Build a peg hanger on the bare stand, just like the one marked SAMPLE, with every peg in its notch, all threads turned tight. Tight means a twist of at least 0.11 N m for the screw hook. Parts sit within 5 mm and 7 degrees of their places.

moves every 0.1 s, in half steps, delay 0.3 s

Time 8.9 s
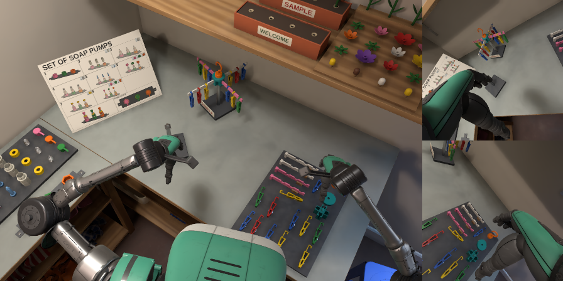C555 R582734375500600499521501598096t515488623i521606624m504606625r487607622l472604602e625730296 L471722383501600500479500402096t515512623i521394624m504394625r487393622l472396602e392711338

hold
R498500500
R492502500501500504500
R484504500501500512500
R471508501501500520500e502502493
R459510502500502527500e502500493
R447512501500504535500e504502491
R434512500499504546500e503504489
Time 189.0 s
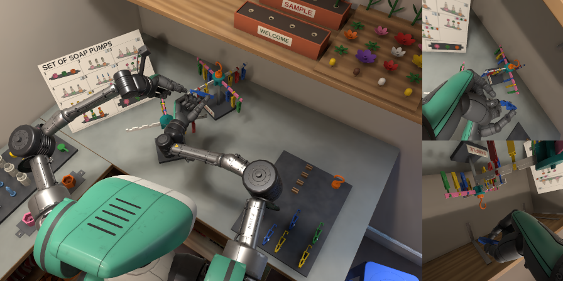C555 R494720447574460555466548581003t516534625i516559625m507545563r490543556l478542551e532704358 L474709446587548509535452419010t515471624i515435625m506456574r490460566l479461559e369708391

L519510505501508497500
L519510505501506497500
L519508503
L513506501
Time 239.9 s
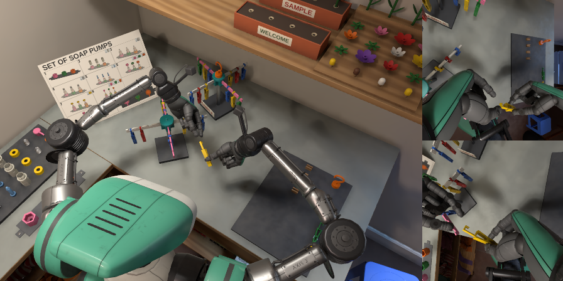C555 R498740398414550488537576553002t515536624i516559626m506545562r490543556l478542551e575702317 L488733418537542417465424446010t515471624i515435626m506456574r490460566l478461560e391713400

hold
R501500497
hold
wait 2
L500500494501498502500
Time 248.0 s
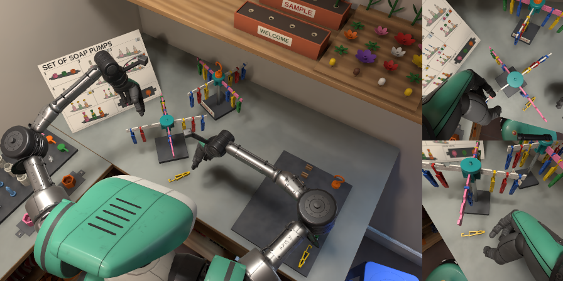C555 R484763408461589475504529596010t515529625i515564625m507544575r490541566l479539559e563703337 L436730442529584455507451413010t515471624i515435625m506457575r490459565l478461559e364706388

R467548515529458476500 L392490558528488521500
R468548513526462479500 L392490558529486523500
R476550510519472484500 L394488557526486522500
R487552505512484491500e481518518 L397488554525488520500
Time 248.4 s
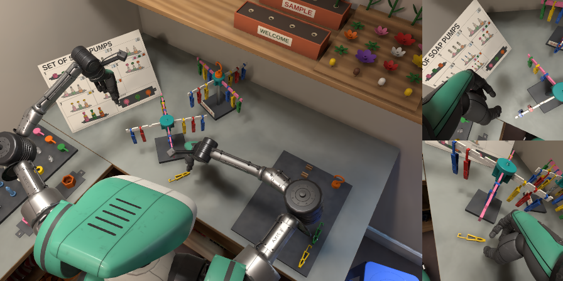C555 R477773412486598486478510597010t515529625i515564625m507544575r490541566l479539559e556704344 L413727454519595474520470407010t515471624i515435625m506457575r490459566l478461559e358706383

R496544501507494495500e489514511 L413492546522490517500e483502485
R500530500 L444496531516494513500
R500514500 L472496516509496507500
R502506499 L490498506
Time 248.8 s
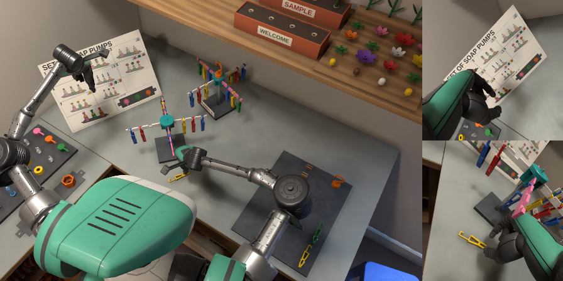C555 R473783415500600498458501591010t515529625i515564625m507544575r490541566l479539559e551708349 L391725467506600492531491406010t515471624i515435625m506457575r490459566l478461559e354707379

L498498501503500501500
hold
hold
R500502500 L500500500
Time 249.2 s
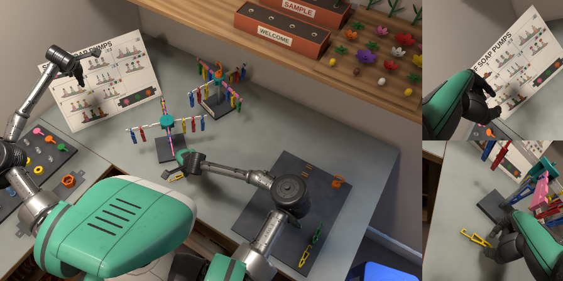C555 R473787415501600500458501591010t515529625i515564625m507544575r490541566l479539559e551709349 L382725471500600500535500406010t515471624i515435625m506457575r490459566l478461559e352707378

R500506500501500502500
R500514500
R500520500
R500520500
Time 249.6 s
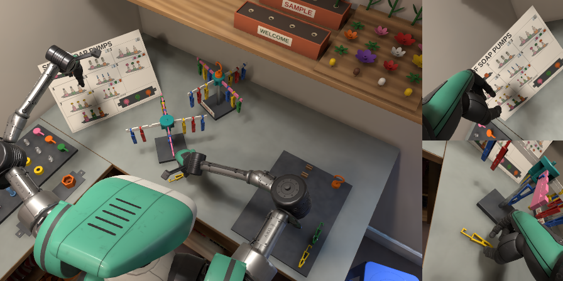C555 R473788415500600500458500591010t515529625i515564625m507544575r490541566l479539559e551710349 L382725471500600501535501406010t515471624i515435625m506457575r490459566l478461559e352708378

R500518500
R500512500
R500508500
hold
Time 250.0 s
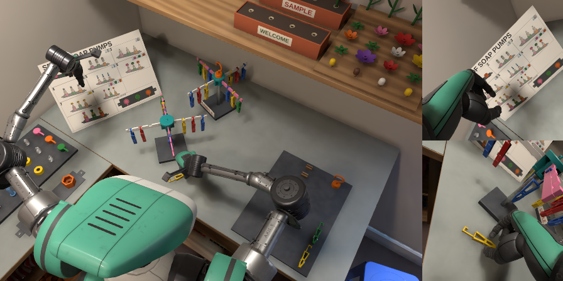C555 R473791415500600500458500591010t515529625i515564625m507544575r490541566l479539559e551712350 L382725471500600501535501406010t515471624i515435625m506457575r490459566l478461559e352708378

R500502500
R500500500
hold
Rt500505499i500499500
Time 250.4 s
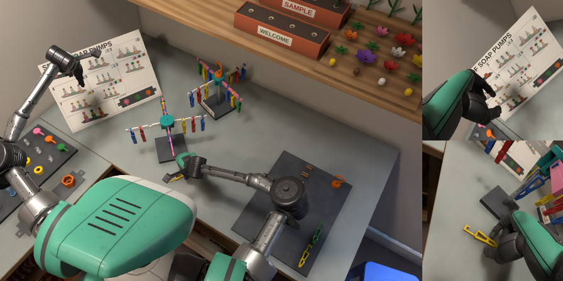C555 R473793415500600500458500591010t515529625i515564625m507544575r490541566l479539560e551713350 L382725471500600501534501406010t515471624i515435625m506457575r490459566l478461559e352708378

Rt500507499i500497500
hold
Rt500504500i500496500
Rt500501500i500498500
Rt500502499i500497499m500500499
Rt501507498i501493498m500500497r500500497l500500498
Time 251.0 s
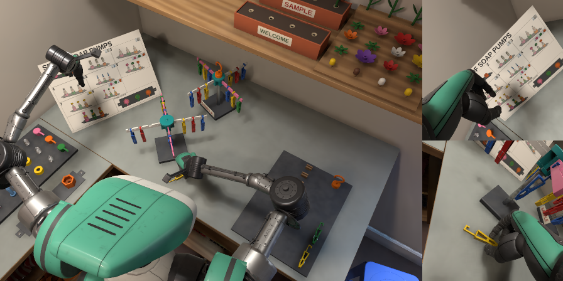C555 R473793415500600500458500591003t515535624i516562625m507544575r490541566l479539559e551713350 L382725471500600501534501406010t515471624i515435625m506457575r490459566l478461559e352708378

Rt501510497i502490497
Rt501510497m500500497l501500497
Rt501511497i502490497m500500497r500500497
Rm500500497l501501497
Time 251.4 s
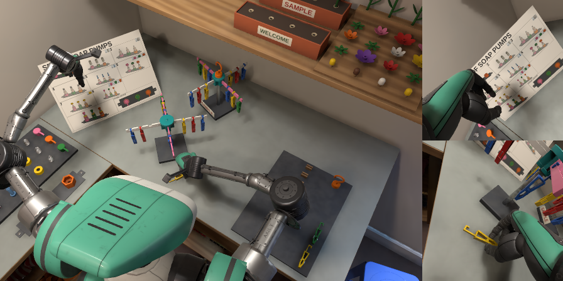C555 R473793415500600500458500591002t515535624i515561625m507544573r490541566l479539559e550713350 L382725471500600501534501406010t515471624i515435625m506457575r490459566l478461559e352708378

Ri501490497m500500497r500500497
Rm500500497r500500497l500500498
R500498500m500500497l500500498 L502498499
R500494500m500500497r499501497l500500498 L513500490497500497500
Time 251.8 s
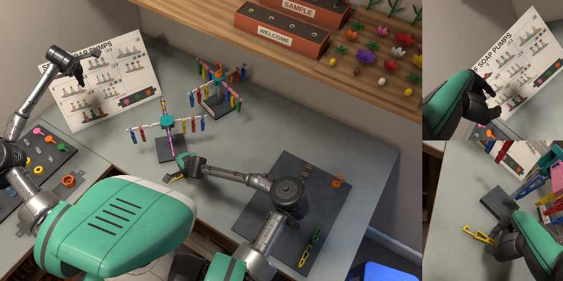C555 R473793415500600500458500591001t515536624i516560625m507544570r490540562l480539556e551713350 L382725471500600501534501406010t515471624i515435625m506457575r490459566l478461559e352708378

R500486500 L528500478493500494500
R501464497m500500497l500501498 L558502457486500486500
R502444495498502501500e505464491 L587504437479500480500
R512432487490508506500m500501498r500501499l500501499e516458481 L606506426473500476500
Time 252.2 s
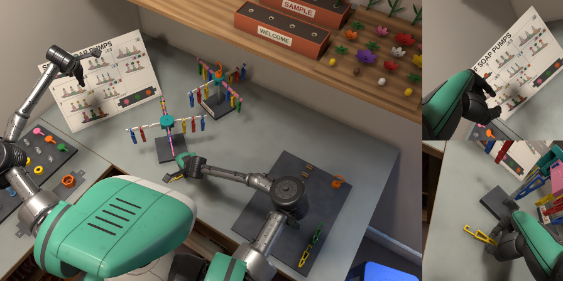C555 R473793415500600500458500591001t515537624i516560625m507544567r491540559l479540553e551713350 L383725471500600501535501406010t515471624i515435625m506457575r490459566l478461559e352707378

R523434476480516510500e524462473 L611506421471498475500
R535440464468524513500 L610506420471498475500
R541450458463528515500r500501499l500501500 L612510419471500475500
R545454456460530518500e521494477 L610510420470500473500e517496515
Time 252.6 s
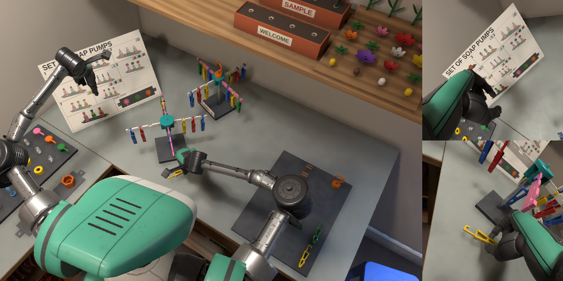C555 R474784414498600497460502592001t515537624i516561625m507545563r490541557l479541551e552707348 L399726459513598488534484407010t515471624i515435625m506457575r490459566l478461559e354707379

R543454457458530519500 L613510421470500473500e517496515
R543452457459532521500 L611508421473500474500e520498518
R543454457459532521500 L612508419473500474500e523502521
R544454459457530521500 L612510419470498473500e523504519
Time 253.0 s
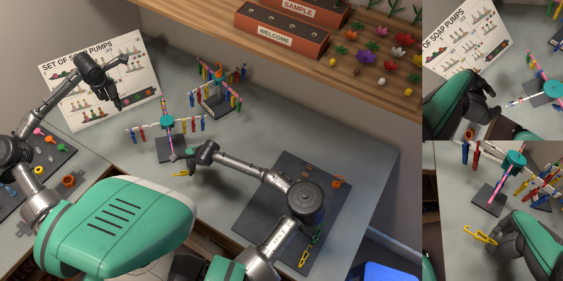C555 R481772405485596476477520595001t515537624i516561625m507545563r490543556l478542551e559703341 L423727442530590469530460413010t515471624i515435625m506457575r490459566l478461559e357706382

R543454461458528523500 L613510421470498473500e525504520
R542452464458530523500 L613510421470498473500e528506521
R540454465460530524500 L612512419472500472500e530510522
R538452466460530524500 L612510419472500472500
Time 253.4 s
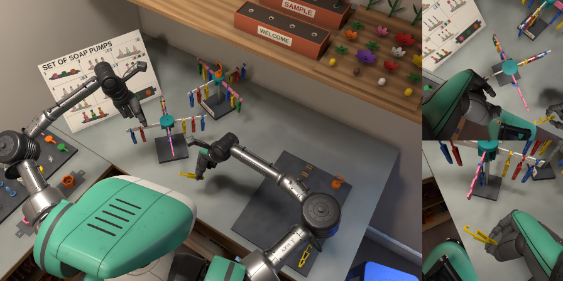C555 R488762396464582456493544589001t515537624i516561625m507545563r490543556l478542551e566703333 L446729425545576453522440423010t515471624i515435625m506457575r490459566l478461559e361706386

R538456466460528524500 L608512420473498474500
R537456468461528526500 L593514431479498480500
R534458471463526526500 L570516444486498486500
R524468480473518519500 L544514463
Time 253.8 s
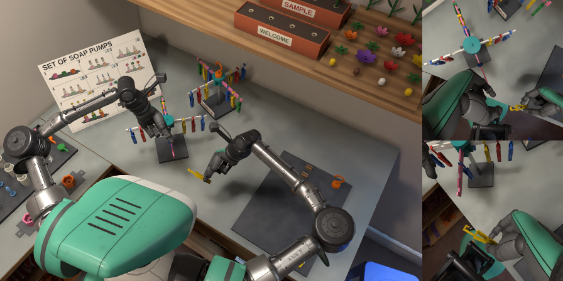C555 R495752388441560446500567575001t515537624i516561625m507545563r490543556l478542551e572705324 L469730409557556440509423437010t515471624i515435625m506457575r490459566l478461559e367708390

R515480488483510511500 L522510480
L508506493499500498500
R501498497496502501500
L500500500
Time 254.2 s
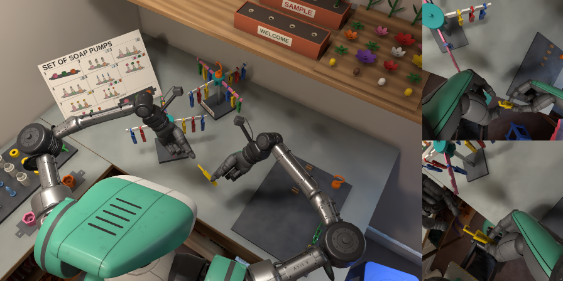C555 R501743382423536447499582557001t515537624i516561625m507545563r490543556l478542551e576708317 L484733397563544436502416445010t515471624i515435625m506457575r490459566l478461559e373711394

hold
hold
L501500497
L503502492499498503500
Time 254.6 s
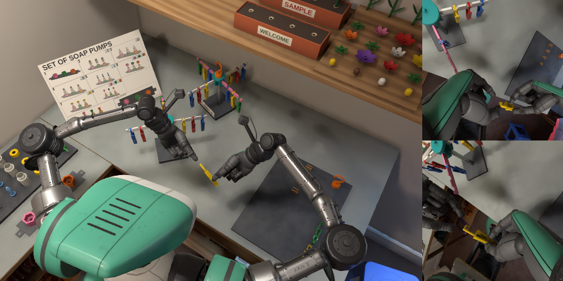C555 R502741381421532447499585553001t515537624i516561625m507545563r490543556l478542551e576708316 L485733396563543435502416446010t515471624i515435625m506457575r490459566l478461559e374711394

L507504486500496504500
L513506484500494504500e510488503
L513506484
L512506487
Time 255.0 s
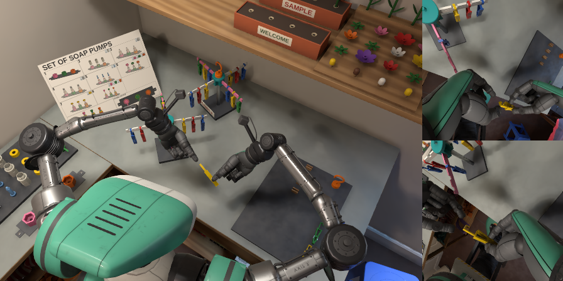C555 R502741381421532447499585553001t515537624i516561625m507545563r490543556l478542551e576708316 L486734395563543436503416446010t515471624i515435625m506457575r490459566l478461559e374711394

L509506490
hold
L501502497
hold
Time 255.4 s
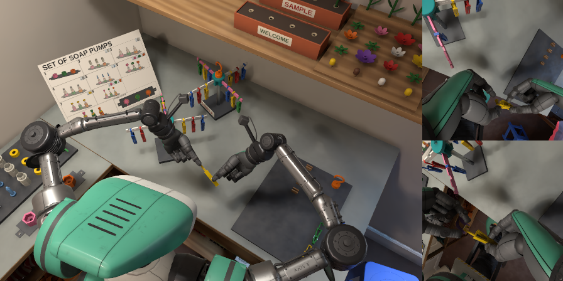C555 R502741381421532447499585553001t515537624i516561625m507545563r490543556l478542551e576708316 L488735392564544437505416446010t515471624i515435625m506457575r490459566l478461559e376709395

hold
L500498500
Lt500498500i500502500
Lt500496500i500504500
hold
Lt500496500i501505500
Lt500497500i501505500
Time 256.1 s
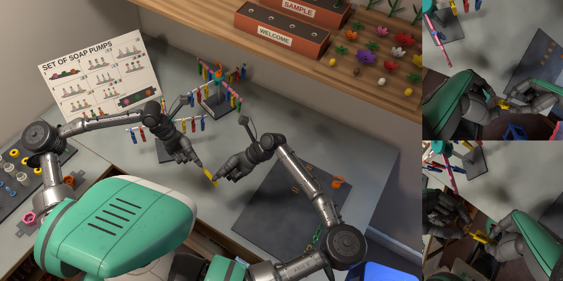C555 R502741381421532447499585553001t515537624i516561625m507545563r490543556l478542551e576708316 L489735392564544437505416446009t515470624i515436625m506457575r490459566l478461559e376710395

Lt500497500
Lt500496500i500505500
Lt500497499i500504499m500500499
Lt501493498i501508497m500500497r500500498l501500499
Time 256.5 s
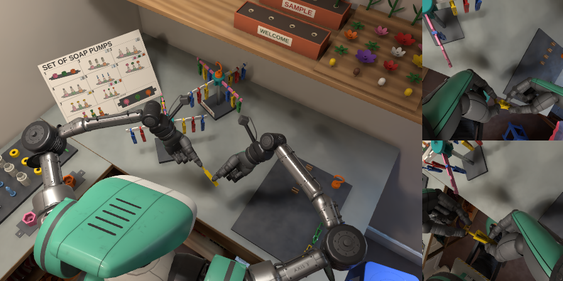C555 R502741381421532447499585553001t515537624i516561625m507545563r490543556l478542551e576708316 L489735392564544437505416446002t515466624i516441626m506457575r490459566l478461559e376710395

Lt501489496i502512495r500500497l501500497
Li502510496m500500497
Lt501488496i502511496m500500497r500500497
Lm500500497r500500497l501500498
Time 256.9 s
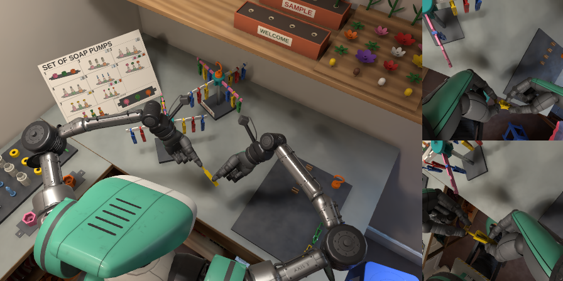C555 R502741381421532447499585553001t515537624i516560625m507545563r490543556l478542551e576708316 L489735392564544437505416446001t515466624i516443626m506457573r490459565l479461559e376710395

Lm500500497l501499498
Lm500500497r500500497l500500498
Rt500507498i501492498 Lm500500497l500500498
Rt500503499i500497499
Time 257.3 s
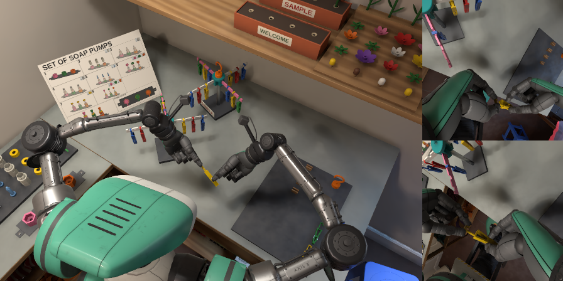C555 R502741381421532447499585553001t515537624i516560625m507545563r490543556l478542551e576708316 L489735391564544437505416446000t515465624i516443625m506456569r490460561l479461555e376710395

Rt500499500i500501500 Lm500500497r500499498l500499498
Rt500499500i500501500
Rt500498500i500502500
Rt500498500i500502500 Lm500499498r499499499l500499499
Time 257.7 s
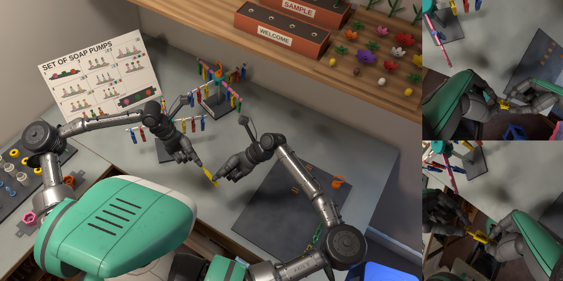C555 R502741381421532447499585553002t515536624i515561625m507545563r490543556l478542551e576708316 L489735391564544437505416446000t515465624i516443625m507456566r490460559l479461553e376710395

Rt500497500i500503500
Rt500498500i500501500
Rt500497500m500500502r500499502l500499501 Lr500499499l500499499
Rm500499506l501498503
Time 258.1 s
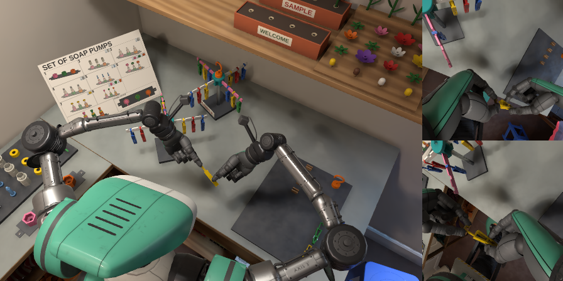C555 R502741381421532447499585553006t515533624i515563625m507545563r490543556l478542551e576708316 L489735391564544437505416446000t515465624i516443625m507456564r490458557l478459552e376710395

R500498500t500498500m500498507r500498506l501498506
R504496505m500497505r500499504l500500504
R512494508m499499504l500499503e498490501
R530492510497500497500m499499503r500500502l500500502 L498500501501500502500
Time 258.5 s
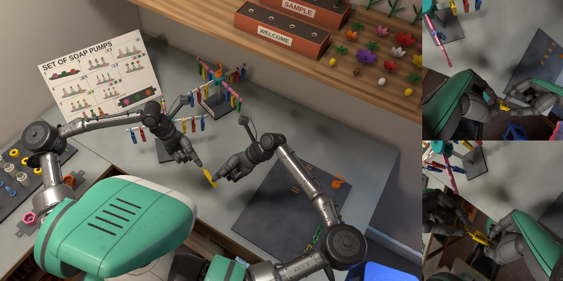C555 R502741381421532447499585553009t515531624i516564625m507545565r490542558l478541552e576708316 L489735391564544437505416446001t515465624i516443625m507455563r490458556l478458551e376710395

R548492507492500490500 L494498502503502503500
R568504482480498478500m500500502r500500502l500500502 L475494508508506510500
R583520450466500464500r500500502 L455490516516512517500
R593532426457504452500m500501501r500500502 L435488526523516525500
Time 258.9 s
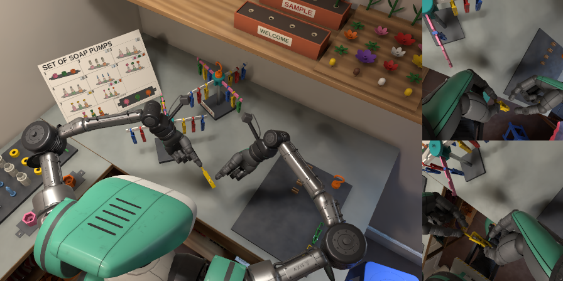C555 R506740383422533447500585552008t515530624i516564625m506542572r490541562l478540557e576707316 L489736392564545437506416446001t515465624i516443625m507455563r490457556l478458551e376710395

R598540416455508447500m500501501r500500502l501500501e509488468 L427488533529520529500
R599546413458514443500m500501501e510490460 L423492539532518530500e493484492
R599548413461520440500m500501501e510496455 L425496545533516530500e481474486
R600552415463528435500e512506450 L429502550536514531500
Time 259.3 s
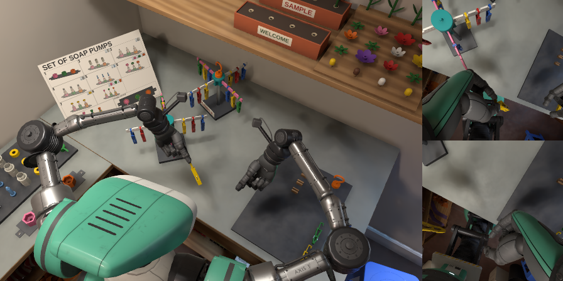C555 R523745372430538440524592531009t515530624i516564625m506542573r490541565l478540559e577705313 L478734396551560439511424435001t515465624i516443625m507455563r490457556l478458551e375707394

R599552418468534431500e510508451 L433500555540512529500
R595556419474540429500e508506450 L439508557539508528500t503489497
R590558423479544426500e503492449 L445514561540506525500
R584560430487546423500e500486457 L451520565541504522500
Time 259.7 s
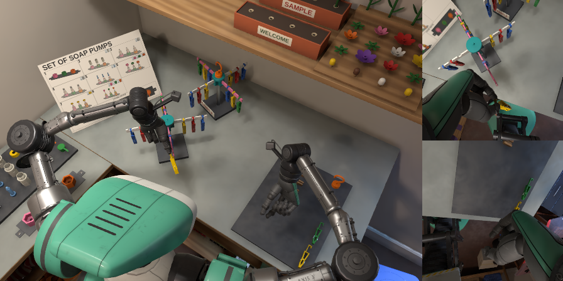C555 R544755355438550439563578500009t515530624i516564625m506543574r490541566l479540560e579704304 L463735406530582451517445418001t515465624i516443625m507455563r490457556l478458551e371702391

R578560437490548422500e499488466 L454522568542502520500
R568560445495548427500e501502476 L461526569542498518500
R551550460499538442500e502510488 L468528566536498516500
R526530479500520468500e501508497 L483520543523498510500
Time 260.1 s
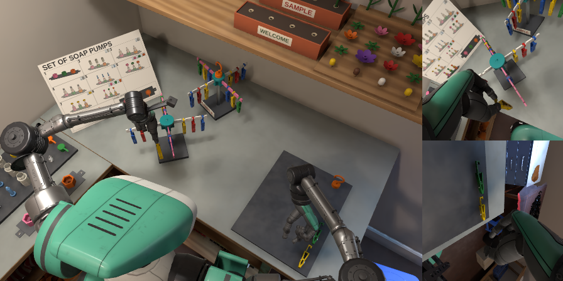C555 R562768341451571449587537467009t515530624i516564625m506544574r490541566l479540560e580704293 L451738419514596475520473406001t516465624i516443625m507455563r490457556l478458551e368701389

hold
R499502498499500498500 L499502503504500500500
L499500498t500488496
R500500500
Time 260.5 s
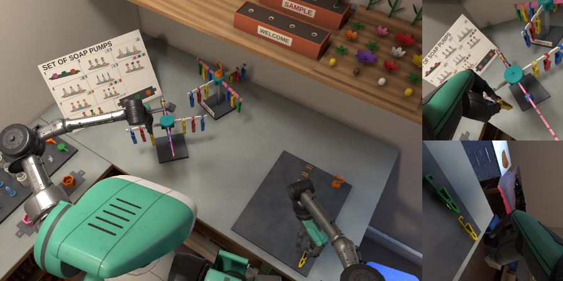C555 R571776334467584457585507448009t515530624i516564625m506544574r490541566l479540560e581705290 L445743431505600496522495403001t516465624i516443625m507455563r490457556l478458551e365703388

L500500500
R503506501499500498500 L500504504
R504514500500502496500 L498510512
R512530502501506491500e503516512 L494520524503500501500
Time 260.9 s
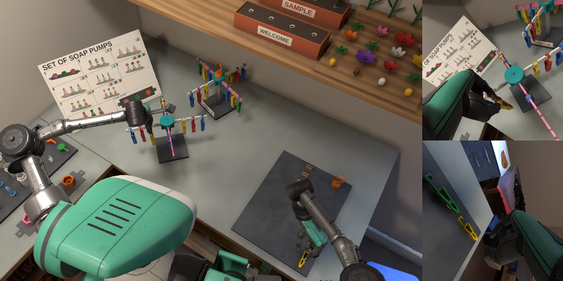C555 R571776334467584457585507448009t515530624i516564625m506544574r490541566l479540560e581705290 L445743431505600497522496403001t515465624i516443625m507455563r490457556l478458551e365703387

R518540502499508487500e504522516 L491528532505500502500
R516536502500506489500e503522514 L493524526504498500500
R510522503501504493500e502514510 L498512516
Re501508504 L498504505502500499500
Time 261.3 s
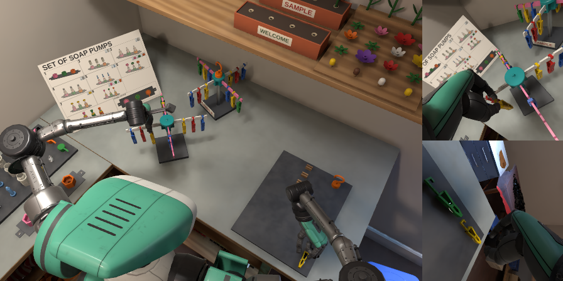C555 R573781334469585457584503446009t515530624i516564625m506544574r490541566l479540560e581706291 L444746434505600498522497403000t515465624i516443625m507455563r490457556l478458551e365704388

hold
R499500498500500500500
hold
hold
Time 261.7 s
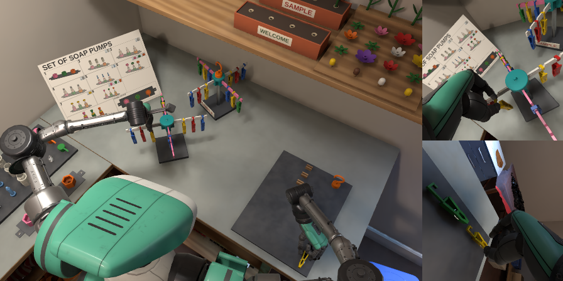C555 R575785335472586458583499444009t515530624i516564625m506544574r490541566l479540560e581709293 L444748437504600500523499403000t515465624i516443625m507455563r490457556l478458551e365706388

hold
R500504500 L499498503
R500510500e501508502 L498498505501500502500
R502516499e499514503 L498500512503500501500
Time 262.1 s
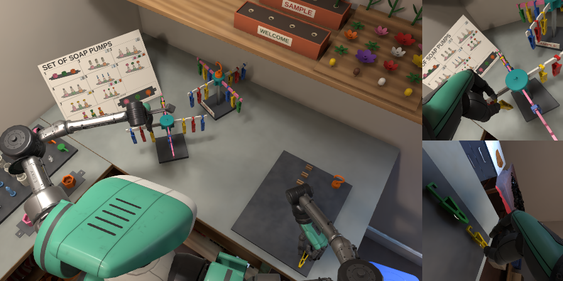C555 R575785335472586458583499444009t515530624i516564625m506544574r490541566l479540560e581709293 L443748437504600500523499403000t515465624i516443625m507455563r490457556l478458551e365705388

R502520499499502498500e500516504 L497502514503498501500
R501520502 L497502514503498501500
R500518500500500500500 L497506510
R499514498 L497510510
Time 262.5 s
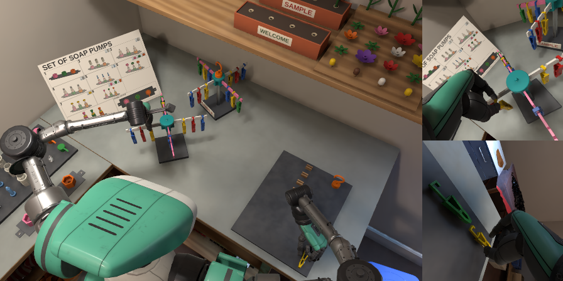C555 R575788335472586458583499444009t515530624i516564625m506544574r490541566l479540560e581710294 L443749439504600501523500403000t515465624i516443625m507455563r490457556l478458551e365706388

L499506513t503488496
L499502513
R500500500 L499500509
hold
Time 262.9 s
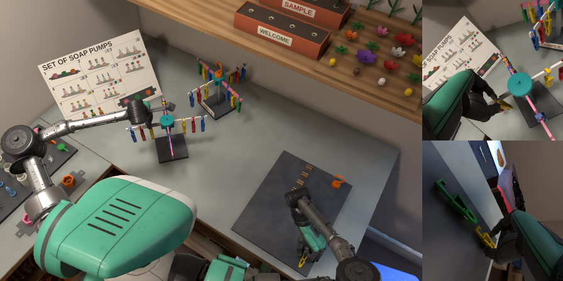C555 R575791335472586458583499444009t515530624i516564625m506544574r490541566l479540560e581712295 L443750441503600502523501403000t515465624i516443625m507455563r490457556l478458551e365706388

hold
hold
hold
hold
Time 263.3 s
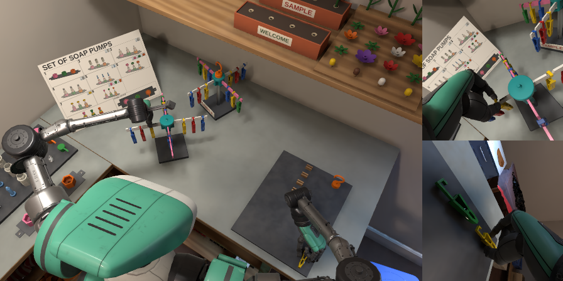C555 R575791335472586458583499444009t515530624i516564625m506544574r490541566l479540560e581712295 L442750443503600502523501403000t516464624i516443625m507455563r490457556l478458551e366706389

Lt500489496
hold
hold
hold
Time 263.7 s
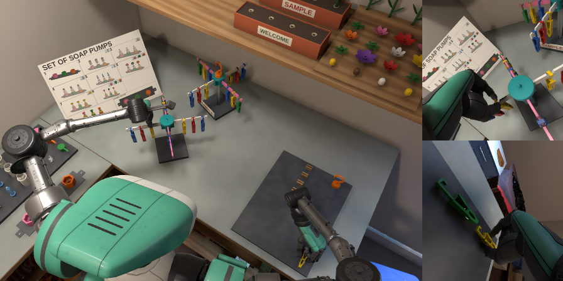C555 R575791335472586458583499444009t515530624i516564625m506544574r490541566l479540560e581712295 L442750443503600502523501403000t516464624i516443625m507455563r490457556l478458551e366706389

hold
hold
hold
hold
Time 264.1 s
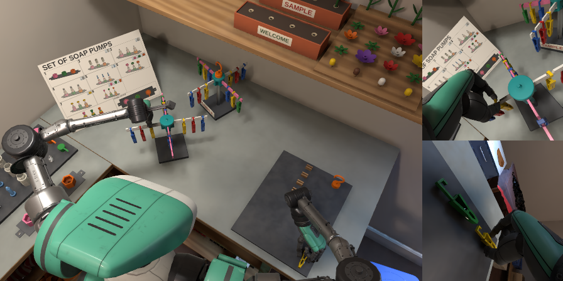C555 R575791335472586458583499444009t515530624i516564625m506544574r490541566l479540560e581712295 L442750443503600502523501403000t515465624i516443625m507455563r490457556l478458551e366706389

Rt500505500i500495500 L498502501502500499500
L497504503
Rt500505500i500495500 L498508501502498499500
Rt500501500i500499500 L499512498
Rt501505498i501495498m500500499r500500499l500500499 L501510493
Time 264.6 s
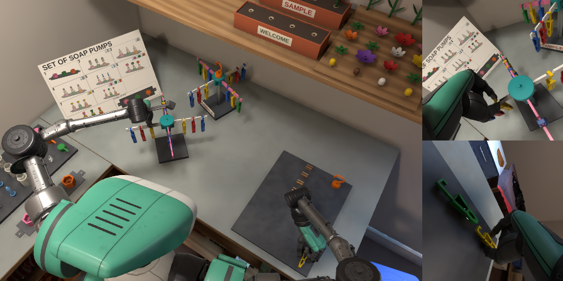C555 R575791335472586458583499444008t515530624i516563625m506544574r490541566l479540560e581712295 L442750443503600502523501403000t515465624i516443625m507455563r490457556l478458551e365706389

Rt501509497i502490497m500500497r500500497l500500497 L501506493
Rt501512496i502488496
Rm500500497r500500497
Rm500500497r500500497l501501498
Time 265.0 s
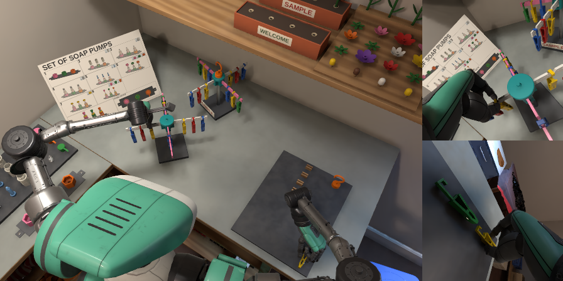C555 R575791335472586458583499444004t515533625i515561626m506544574r490541566l479540560e581712295 L442752443504600503524502403000t515465624i516443625m507455563r490457556l478458551e365707388

Rm500500497l501501498
Rm500500497r500500497l501501498
Rm500500497r500500497l500500498
hold
